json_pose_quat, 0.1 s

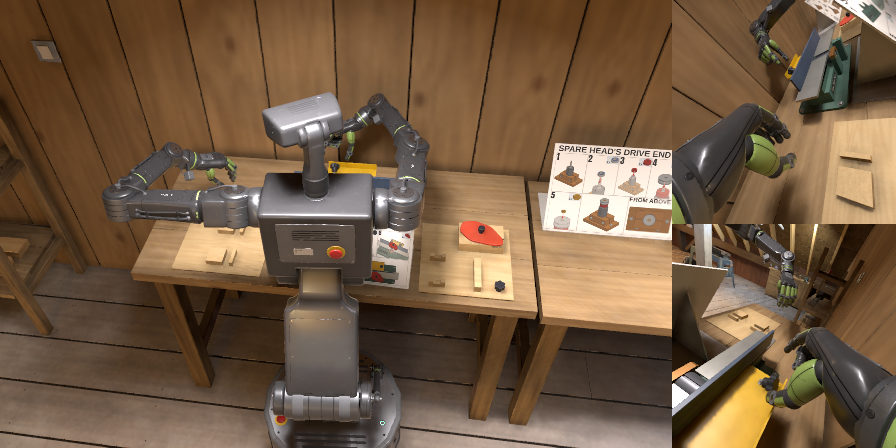R 529 -8 182, -39 27 -88, -9 94 32, 47, tips 15 5 124, 15 91 125, 6 43 75, -10 40 66, -21 39 60. L 402 352 168, 13 -23 -97, -48 84 -26, 24, tips 15 -27 124, 21 -66 126, 5 -66 125, -13 -67 121, -27 -68 110. Base. Camera -1079 -141 1501, 69 6 -72, 5 -100 -3
{"right": {"position": [0.529, -0.008, 0.182], "rotation": [0.188, 0.076, -0.967, -0.153], "gripper": 0.047, "thumb": [0.015, 0.005, 0.124], "index": [0.015, 0.091, 0.125], "middle": [0.006, 0.043, 0.075], "ring": [-0.010, 0.040, 0.066], "little": [-0.021, 0.039, 0.060]}, "left": {"position": [0.402, 0.352, 0.168], "rotation": [0.033, -0.255, 0.958, -0.127], "gripper": 0.024, "thumb": [0.015, -0.027, 0.124], "index": [0.021, -0.066, 0.126], "middle": [0.005, -0.066, 0.125], "ring": [-0.013, -0.067, 0.121], "little": [-0.027, -0.068, 0.110]}, "base": [0.000, 0.000, 0.000]}

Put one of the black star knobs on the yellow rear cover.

{"right": {"position": [0.529, -0.010, 0.175], "rotation": [0.189, 0.073, -0.968, -0.148], "gripper": 0.029, "thumb": [0.015, 0.019, 0.125], "index": [0.015, 0.078, 0.125]}, "left": {"middle": [0.004, -0.066, 0.125], "ring": [-0.013, -0.066, 0.121], "little": [-0.027, -0.069, 0.110]}}
